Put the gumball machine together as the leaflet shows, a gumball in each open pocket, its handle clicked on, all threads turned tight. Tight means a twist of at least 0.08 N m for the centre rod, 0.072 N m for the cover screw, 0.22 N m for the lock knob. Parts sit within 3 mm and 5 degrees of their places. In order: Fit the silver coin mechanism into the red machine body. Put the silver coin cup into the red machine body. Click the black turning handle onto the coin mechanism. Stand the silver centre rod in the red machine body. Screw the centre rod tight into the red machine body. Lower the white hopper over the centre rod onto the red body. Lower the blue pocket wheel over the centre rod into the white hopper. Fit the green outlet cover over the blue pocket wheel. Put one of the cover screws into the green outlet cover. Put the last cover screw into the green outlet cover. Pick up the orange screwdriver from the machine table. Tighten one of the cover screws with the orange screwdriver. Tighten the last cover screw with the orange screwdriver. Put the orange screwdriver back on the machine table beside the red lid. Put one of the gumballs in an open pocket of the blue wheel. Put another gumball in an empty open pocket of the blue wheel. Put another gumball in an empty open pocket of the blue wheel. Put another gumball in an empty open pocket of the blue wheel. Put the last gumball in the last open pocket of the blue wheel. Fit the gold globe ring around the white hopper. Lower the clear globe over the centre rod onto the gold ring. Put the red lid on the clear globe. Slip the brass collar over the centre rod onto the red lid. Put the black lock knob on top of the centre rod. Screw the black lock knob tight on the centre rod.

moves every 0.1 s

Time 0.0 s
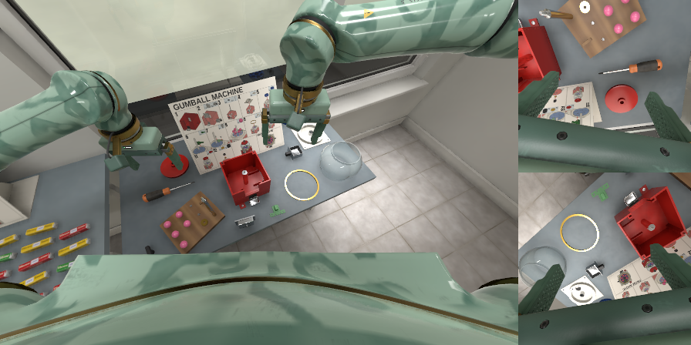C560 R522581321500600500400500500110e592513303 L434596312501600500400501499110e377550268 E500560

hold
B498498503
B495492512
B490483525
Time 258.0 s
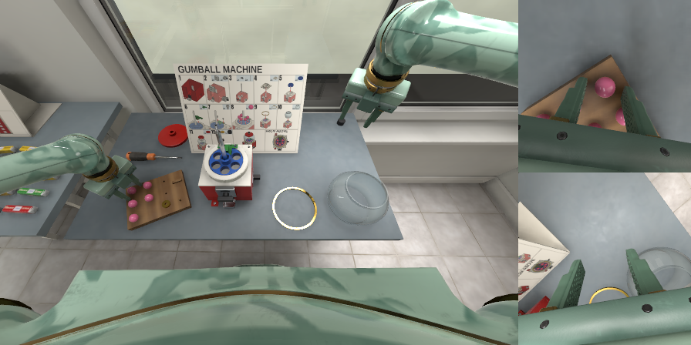C560 R569581340512598518587499450054e620525285 L398628309494600503536500593044e368544250 E500560

L500499499500500500477
hold
hold
L500500500500500500496
hold
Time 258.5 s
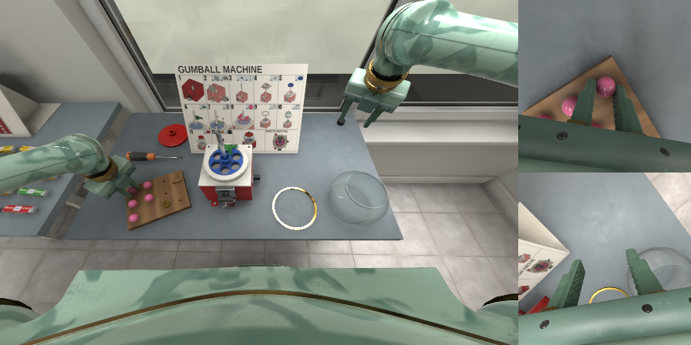C560 R569581340512598518587499450054e620525285 L398628309494600503536500593023e368544250 E500560

hold
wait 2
L501487500
L503474500
L511464502
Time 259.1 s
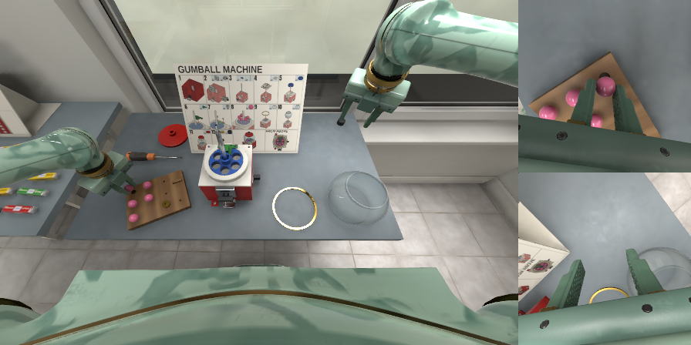C560 R569581340512598518587499450054e620525285 L399621309494600503536500593023e368542249 E500560

L521459505
L530458508500500500500
L536458509
L539460509500499500500
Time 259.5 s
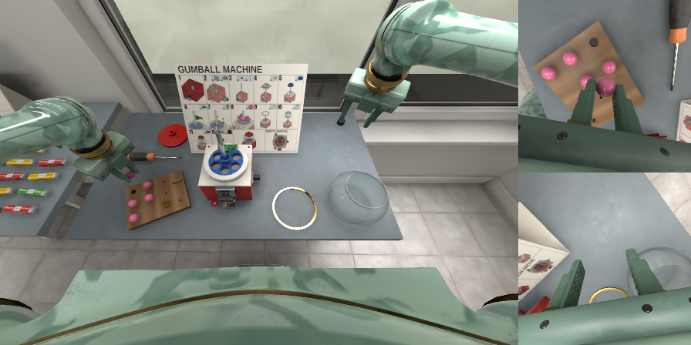C560 R569581340512598518587499450054e620525285 L411604312494600503536499593023e369540253 E500560

L540460509e511492532
L541462509e514490535
L542461510
L543463509500499500500
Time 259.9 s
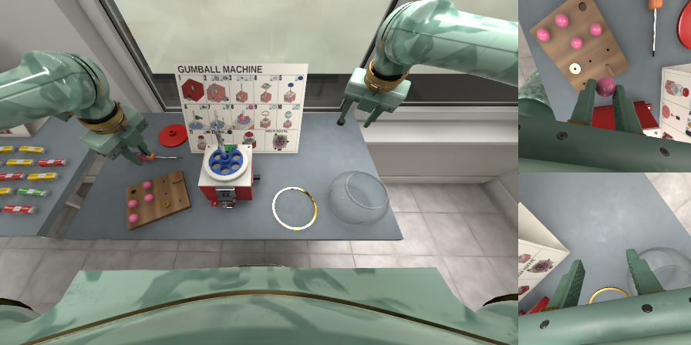C560 R569581340512598518587499450054e619525285 L428588316494600503536499593023e374537266 E500560

L543464509
L544465509500498500500
L544466510500497500500
L545467509500497500500
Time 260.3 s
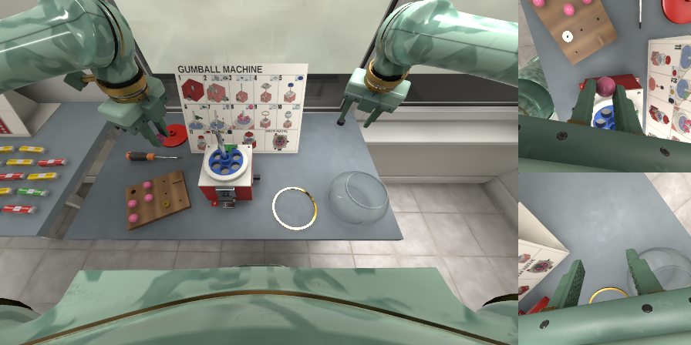C560 R569581340512598518587499450054e620525285 L447573319493600503532499595023e385529282 E500560

L546468509500497500500
L547471509500496500500
L548473510500494499500
L550477509500493499500
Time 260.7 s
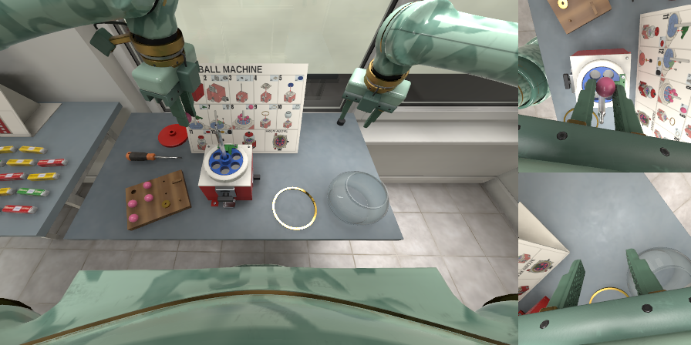C560 R569581340512598518587499450054e619525284 L466562323493600502526500597023e401517294 E500560

L551485509500492499500
L550502508500490500500
L544521506501489499500
L529539503501490499500
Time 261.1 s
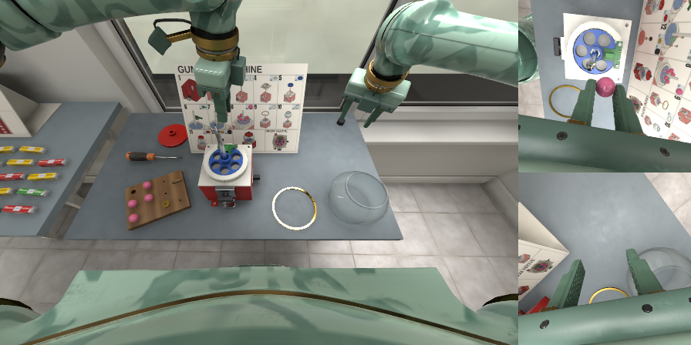C560 R569581340512598518587499450054e619525285 L485565326493600501512500599023e419513302 E500560

L514550500501491499500e510535509
L503554498500493499500
L499554496500495499500
L497543496500496499500
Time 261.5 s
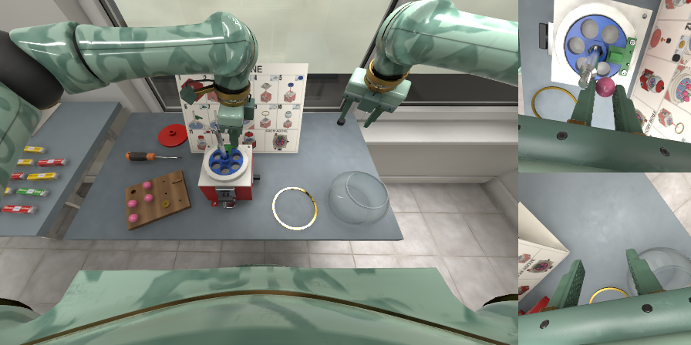C560 R569581340512598518587499450054e620525284 L487586326493600499502501600023e422527305 E500560

L497531497501497499500
L498515499
L499506499
L500500499500500500500
hold
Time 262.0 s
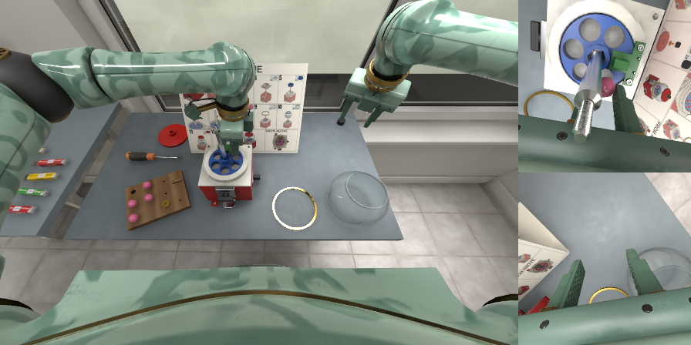C560 R569581340512598518587499450054e619525284 L487592325494600500500500600023e421533304 E500560

L500501500
L501508499500501500500
L501515499500502500500
L501517499
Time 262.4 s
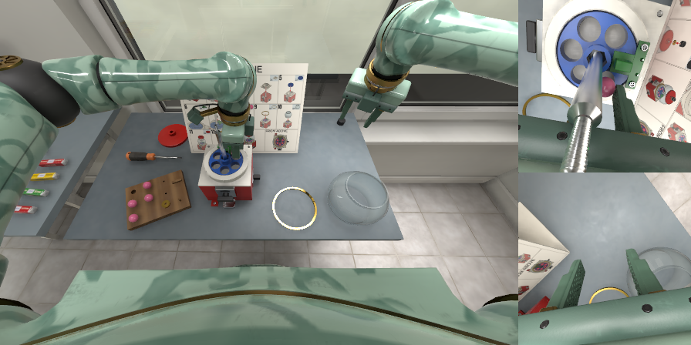C560 R569581340512598518587499450054e619525284 L487596325493600500501500600023e422535304 E500560

L500514499500501500500
L500508498
L500502499500500500507
hold
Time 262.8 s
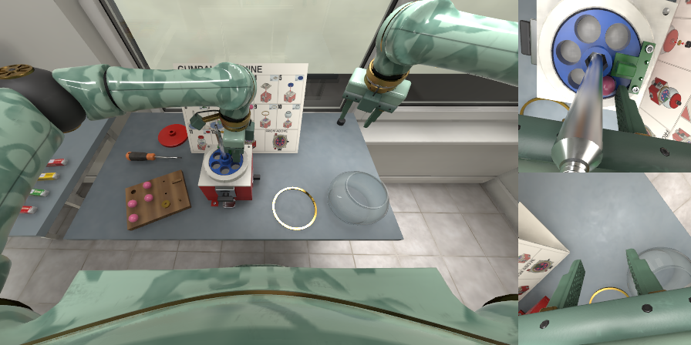C560 R569581340512598518587499450054e619525284 L487600325493600500502500600030e422538304 E500560

hold
hold
hold
hold
L500490500
